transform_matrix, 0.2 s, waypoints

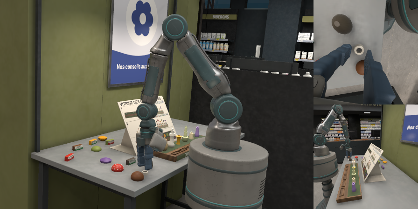R 312 162 40, -11 5 -99, -89 44 12, 39. Base. Camera -337 1403 569, 44 -88 -17, -89 -46 7
matrix: -0.446 -0.888 -0.111 0.312 -0.895 0.443 0.052 0.162 0.003 0.123 -0.992 0.040; gripper: 0.039
base: 0.000 0.000 0.000

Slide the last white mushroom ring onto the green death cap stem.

matrix: -0.448 -0.887 -0.111 0.314 -0.894 0.444 0.055 0.161 0.001 0.123 -0.992 0.025
